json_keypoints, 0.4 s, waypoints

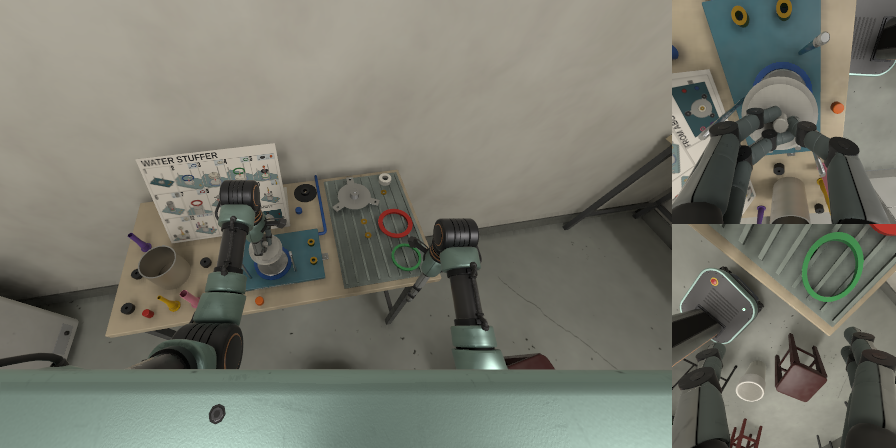R 407 -247 932, 0 0 -100, 77 -64 0, 126, tips 0 -75 145, 12 73 147, -12 74 147. L 501 212 945, 0 0 -100, -100 1 0, 0, tips 0 10 145, 12 -11 146, -12 5 141. Base. Head 0 57. Camera 123 0 1654, 54 0 -84, 0 -100 0
{"right": {"points": [407.7, -246.9, 1051.6, 351.4, -200.0, 931.8, 463.5, -293.7, 931.5], "thumb": [0.0, -75.4, 145.5], "index": [11.5, 73.4, 146.9], "middle": [-11.5, 73.5, 146.8]}, "left": {"points": [500.4, 211.6, 1065.3, 490.6, 211.7, 945.3, 510.6, 211.6, 945.3], "thumb": [0.0, 10.0, 144.6], "index": [11.5, -11.0, 146.3], "middle": [-11.5, 5.0, 140.5]}, "base": [0.0, 0.0, 0.000], "head": [0.001, 1.001]}

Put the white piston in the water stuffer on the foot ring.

{"right": {"points": [407.9, -247.2, 1051.5, 351.5, -200.4, 931.6, 463.7, -294.0, 931.3], "thumb": [0.0, -75.3, 145.5], "index": [11.5, 72.9, 147.0], "middle": [-11.5, 72.9, 147.0]}, "left": {"points": [500.3, 211.6, 1040.8, 490.6, 211.7, 920.8, 510.6, 211.6, 920.8], "thumb": [0.0, -6.3, 136.5], "index": [11.5, 15.2, 130.9], "middle": [-11.5, 9.2, 137.9]}, "base": [0.0, 0.1, 0.000]}
